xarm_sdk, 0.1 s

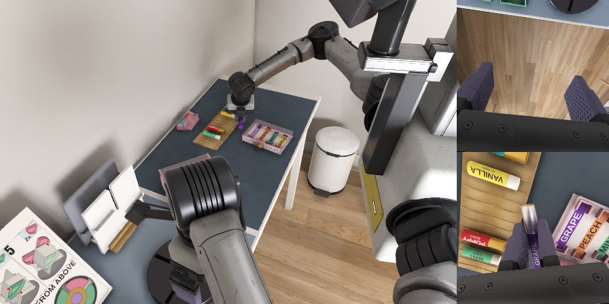R 454 -471 68, 5 -29 -96, -99 -16 0, 15. L 401 299 364, 2 0 -100, -32 -95 0, 94. Base. Camera 322 538 834, 13 -72 -68, -99 -16 -1
right.set_servo_cartesian([454.2, -470.6, 67.8, -179.9, -16.8, -80.7])
right.set_gripper_position(140)
left.set_servo_cartesian([401.4, 299.3, 364.3, -179.7, -1.0, -18.4])
left.set_gripper_position(850)
base.move(0.0, 0.0, 0.0)

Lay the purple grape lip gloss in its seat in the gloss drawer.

right.set_servo_cartesian([438.7, -469.7, 66.8, -179.9, -16.8, -89.7])
right.set_gripper_position(87)
left.set_servo_cartesian([401.4, 299.0, 364.0, -179.7, -1.0, -18.4])
base.move(0.1, 0.0, 0.0)
